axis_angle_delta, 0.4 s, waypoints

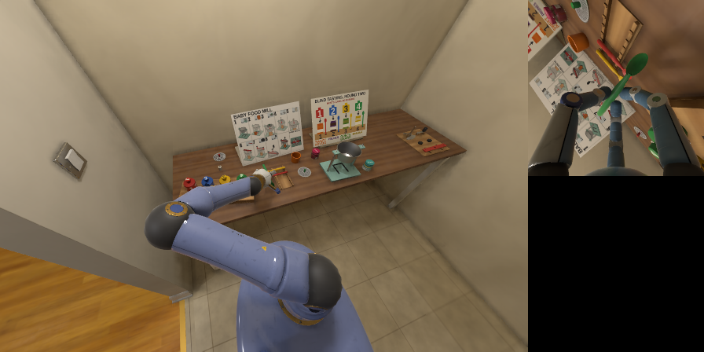R 568 -22 106, 66 -41 -63, 8 87 -49, 14, tips 0 -17 147, 12 7 146, -12 7 145. Base. Head -14 50. Camera 15 132 786, 62 -16 -77, -24 -97 0

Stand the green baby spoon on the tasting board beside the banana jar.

position: -0.8 2.4 1.2; rotation: -0.80 0.28 0.53 28.0; gripper: 0.1; thumb: 0.0 0.4 -0.2; index: 0.0 -0.3 -0.1; middle: 0.0 -0.3 -0.1
base: 0.0 0.0 0.0
